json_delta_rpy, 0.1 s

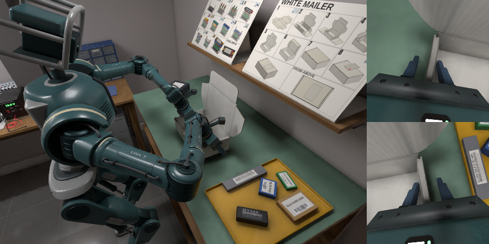R 530 -202 58, 51 -8 -85, 0 -100 10, 46. L 533 49 60, 51 6 -86, -1 -100 -8, 45. Base. Camera 177 -742 703, 27 75 -61, 92 -39 -8

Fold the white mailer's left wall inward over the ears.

{"right": {"position": {"x": -2.9, "y": -4.0, "z": 17.1}, "rotation": {"roll": 1.5, "pitch": 0.6, "yaw": 1.3}, "grip": 0.44}, "left": {"position": {"x": -2.3, "y": 0.4, "z": 18.8}, "rotation": {"roll": -1.8, "pitch": 0.5, "yaw": -1.5}}}
